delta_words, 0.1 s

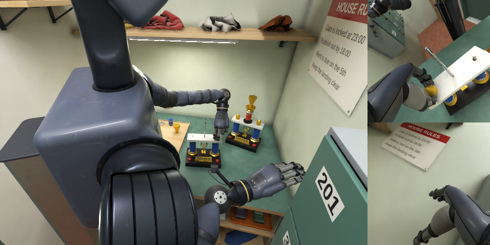R 294 465 378, 81 54 22, 52 -84 14, 96, tips 15 -12 123, 21 106 124, 4 106 125, -13 107 122, -28 104 102. L 174 634 823, 0 100 0, 19 0 98, 23, tips 16 -27 125, 24 -64 125, 6 -65 125, -10 -42 56, -22 -42 51. Base. Camera 1602, -1 55 83, 100 1 0

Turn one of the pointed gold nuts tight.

R left 1t500500500i500500500m500500500r500500500l500500500 L left 1 away 1 ccw 25 open 1t500500500i500499500m500499500r500500500l501501501 B500500500
